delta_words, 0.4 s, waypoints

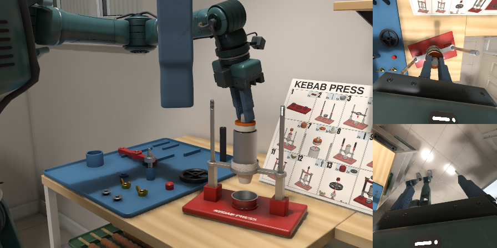R -9 42 327, 0 100 0, 3 0 -100, 110. L 122 195 873, 21 97 13, 50 1 -87, 17. Base. Camera 425, -1 24 97, 100 2 0

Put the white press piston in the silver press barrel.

L down 11 close 8 B500500500
